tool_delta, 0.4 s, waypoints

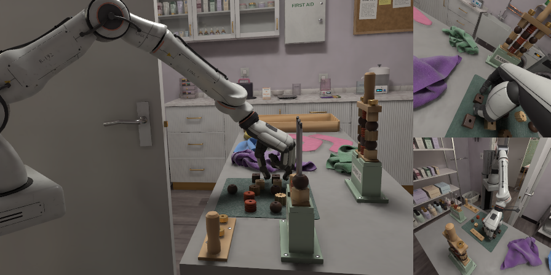R 208 355 1078, 2 99 13, 97 1 -22, 20, tips 22 38 176, 22 96 178, 9 62 105, -14 57 94, -30 56 84. Base. Camera 1187, -1 20 98, 100 5 0

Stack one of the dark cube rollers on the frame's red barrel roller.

R499500505499500501500t500500500i500500500m499500500l500500499 B500500500
